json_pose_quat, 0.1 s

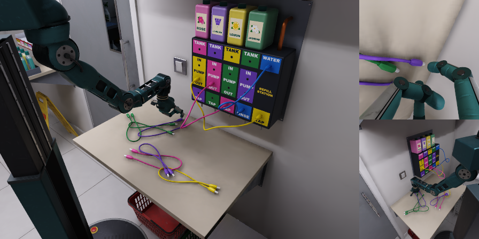R 499 346 945, 54 20 -82, 77 28 58, 38, tips 0 29 106, 23 13 153, -22 13 152. Base. Camera 338 -815 1713, 12 82 -56, 99 -16 -2
{"arm": {"position": [0.499, 0.346, 0.945], "rotation": [0.173, 0.544, 0.782, 0.248], "gripper": 0.038, "thumb": [0.000, 0.029, 0.106], "index": [0.023, 0.013, 0.153], "middle": [-0.022, 0.013, 0.152]}, "base": [0.000, 0.000, 0.000]}

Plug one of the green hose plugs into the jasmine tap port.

{"arm": {"position": [0.499, 0.346, 0.943], "rotation": [0.174, 0.546, 0.781, 0.247], "index": [0.022, 0.013, 0.153], "middle": [-0.023, 0.013, 0.152]}}
